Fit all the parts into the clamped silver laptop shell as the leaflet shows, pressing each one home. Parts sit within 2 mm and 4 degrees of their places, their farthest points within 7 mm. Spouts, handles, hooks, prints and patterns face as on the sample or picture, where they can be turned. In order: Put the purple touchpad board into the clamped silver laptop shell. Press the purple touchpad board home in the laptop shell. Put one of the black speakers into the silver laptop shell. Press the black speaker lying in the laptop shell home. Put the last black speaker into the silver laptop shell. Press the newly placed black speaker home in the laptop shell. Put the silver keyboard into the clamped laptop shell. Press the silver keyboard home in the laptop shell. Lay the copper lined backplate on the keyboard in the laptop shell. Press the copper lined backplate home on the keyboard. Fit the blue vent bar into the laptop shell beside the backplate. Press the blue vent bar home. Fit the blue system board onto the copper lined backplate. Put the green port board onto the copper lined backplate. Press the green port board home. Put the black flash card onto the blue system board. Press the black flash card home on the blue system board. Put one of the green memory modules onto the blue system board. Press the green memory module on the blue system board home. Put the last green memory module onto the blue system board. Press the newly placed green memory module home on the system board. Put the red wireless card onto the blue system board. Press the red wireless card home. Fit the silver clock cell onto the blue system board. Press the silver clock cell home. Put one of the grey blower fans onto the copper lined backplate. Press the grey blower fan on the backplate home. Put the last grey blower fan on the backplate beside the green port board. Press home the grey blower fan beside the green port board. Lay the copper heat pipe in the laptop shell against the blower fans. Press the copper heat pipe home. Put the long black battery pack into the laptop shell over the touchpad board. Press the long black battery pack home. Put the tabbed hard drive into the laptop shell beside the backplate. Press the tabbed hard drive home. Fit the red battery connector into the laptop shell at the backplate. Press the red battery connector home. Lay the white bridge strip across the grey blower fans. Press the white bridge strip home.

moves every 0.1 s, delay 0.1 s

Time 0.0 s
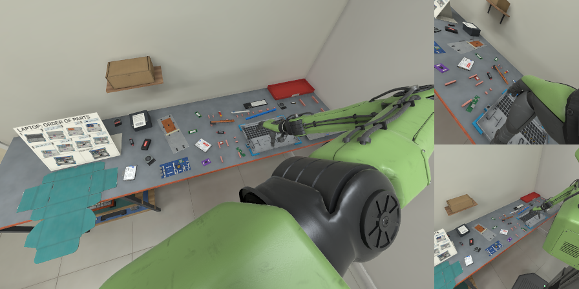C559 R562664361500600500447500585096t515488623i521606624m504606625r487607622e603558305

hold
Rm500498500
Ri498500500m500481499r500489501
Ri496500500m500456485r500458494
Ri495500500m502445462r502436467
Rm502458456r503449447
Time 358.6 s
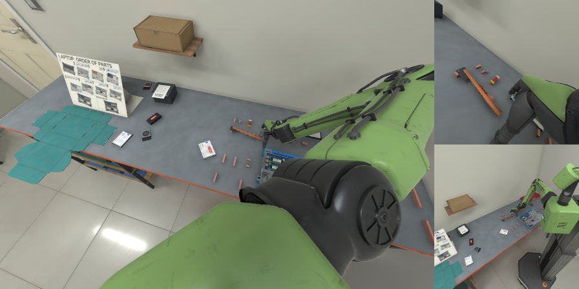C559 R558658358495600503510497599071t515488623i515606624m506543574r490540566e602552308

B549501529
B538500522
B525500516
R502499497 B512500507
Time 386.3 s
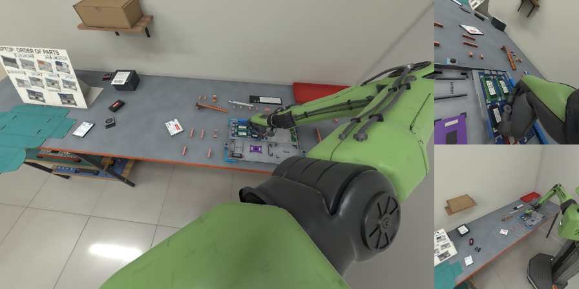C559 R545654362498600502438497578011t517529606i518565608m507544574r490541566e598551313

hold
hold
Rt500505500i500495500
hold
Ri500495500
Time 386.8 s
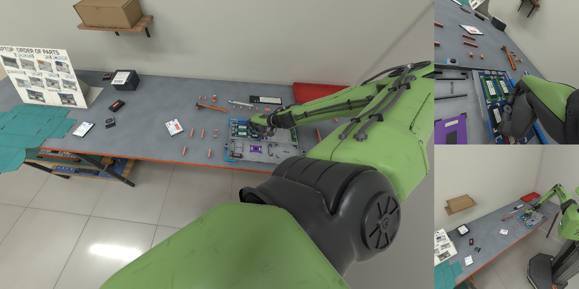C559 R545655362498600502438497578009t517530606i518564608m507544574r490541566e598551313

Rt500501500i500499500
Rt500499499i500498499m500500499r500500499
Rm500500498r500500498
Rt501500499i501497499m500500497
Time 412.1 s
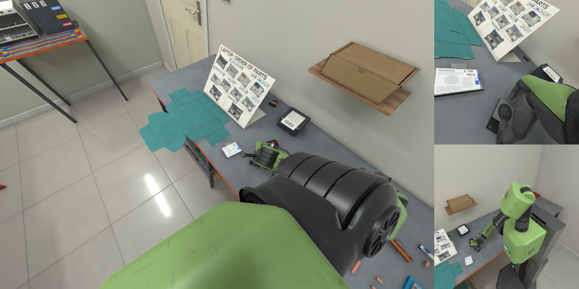C559 R546665332499600497531503595032t516515609i516579609m506544574r490540566e599601268

R501500499
R502500498500501500500
hold
hold
hold
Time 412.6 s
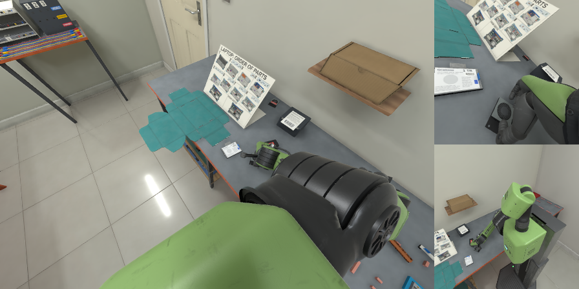C559 R547665331499600497532503595032t516515609i516579609m506544574r490540566e600600268

R500502500e501503501
R500508500e501509501
R500513499e500514500
R500513499e500513500
hold
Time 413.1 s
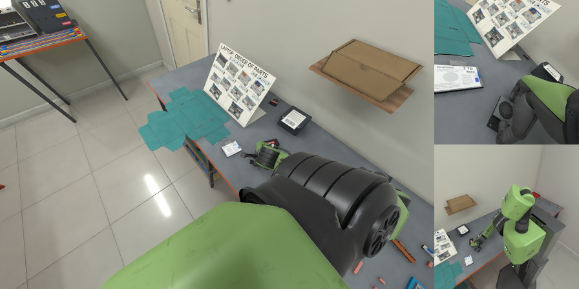C559 R547665331499600497532503595032t516515609i516579609m506544574r490540566e600600268

R500502500
hold
R500501501
hold
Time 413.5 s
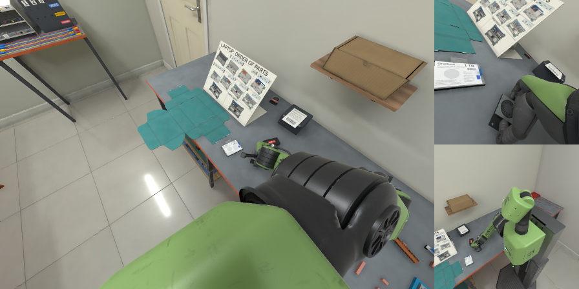C559 R546664331499600497532503595032t516515608i515580609m506544574r490540566e600600268

Rt501503498i500499500
Rt501504498
hold
Rt499501499i500498499
Rt500503500i501495499m500500499r500500499
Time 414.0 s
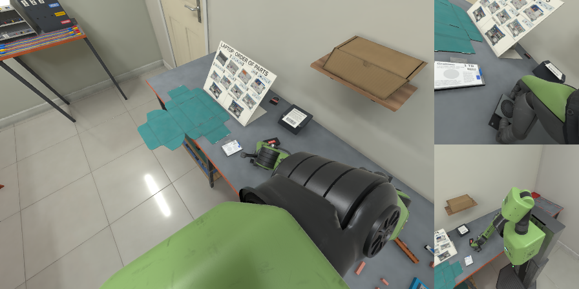C559 R547665331499600498532503595029t516518606i516579608m506544574r490540566e600600268

Rt500505499i501493498m500500497r500500497
hold
Rm500500497r500500497
Rm500500497r500500497
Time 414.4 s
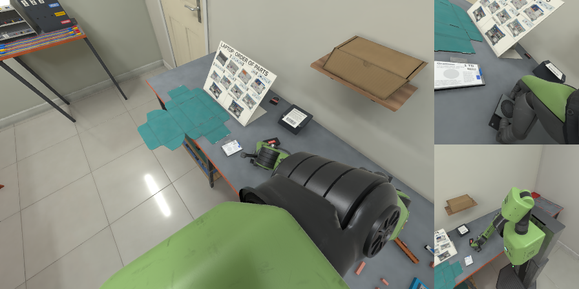C559 R547665331499600497532503595028t516518606i516578608m506544571r490540563e600600268

Rm500500497
Rm500500497r500500497
hold
R500496500m500500497r500501497e500495500
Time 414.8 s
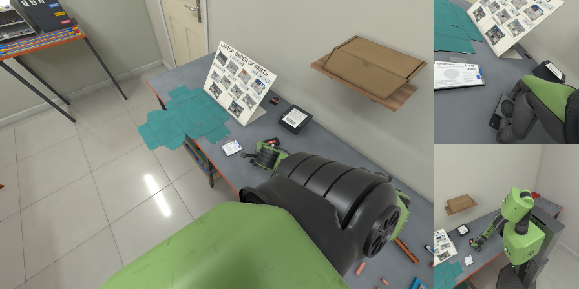C559 R546665331499600497532503595028t516518607i516578608m506544568r490540560e600600268

R500488500e500488500
R500479501m500500497r500501498e501479502
R500473501e502474503
R500471500m500501498r500501498e502472503
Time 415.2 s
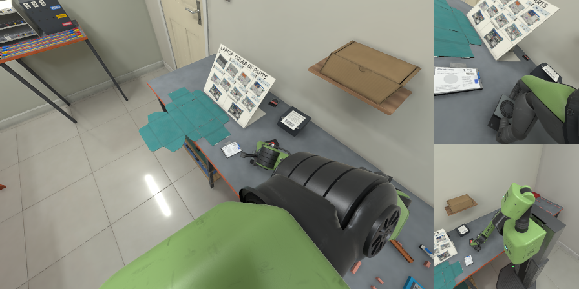C559 R546664331499600498532502595028t516518607i516578608m506544564r490542557e600599268

R500472500e502473502
R500474500e501475501
R500479501e499479499
R500487500e497485497
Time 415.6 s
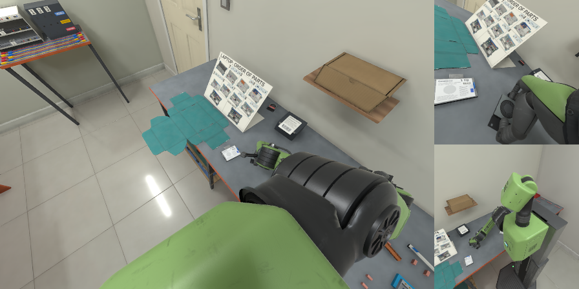C559 R546663331499600498532502595028t516518607i516578608m506545563r490542556e601600268

hold
R500500500
hold
hold
